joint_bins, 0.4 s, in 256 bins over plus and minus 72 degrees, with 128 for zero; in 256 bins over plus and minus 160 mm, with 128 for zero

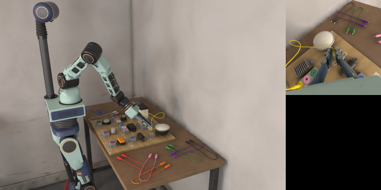R joints 74 50 40 135 16 -42 -43, 461 -291 86, 61 -35 -71, -50 -86 0, 11. Torso joints 450. Base. Camera -202 -1692 873, 38 86 -35, 91 -41 -1

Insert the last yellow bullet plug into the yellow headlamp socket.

128 131 126 127 126 126 128 0 128 128 128 128
